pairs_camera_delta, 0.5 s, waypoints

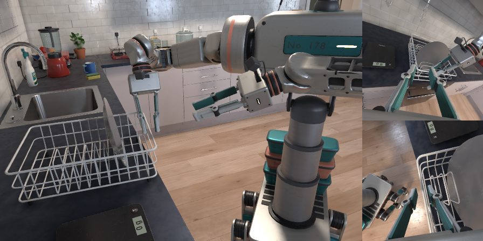R -102 24 898, 14 99 3, -96 15 -23, 30. L 52 -30 727, -90 32 29, 2 -64 76, 36. Camera 532, -4 -91 -41

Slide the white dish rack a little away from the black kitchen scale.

R: position x=+4 y=+25 z=+1 rotation rx=-0.2 ry=+0.0 rz=+0.0 | L: position x=+0 y=+0 z=+0
